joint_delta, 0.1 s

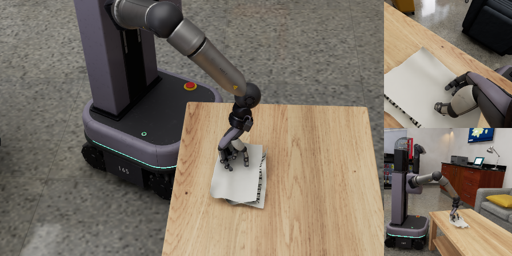R joints 121 28 17 89 -67 -56 -159, 514 -300 452, 51 -15 -85, -82 -39 -42, 20, tips 12 17 105, 13 63 105, 5 37 63, -8 34 55. Torso joints 367. Camera 1108 -1379 1699, -42 61 -67, 85 53 -5

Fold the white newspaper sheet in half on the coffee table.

R541509499518508478489502t500500500i500503500m500500500r500500500
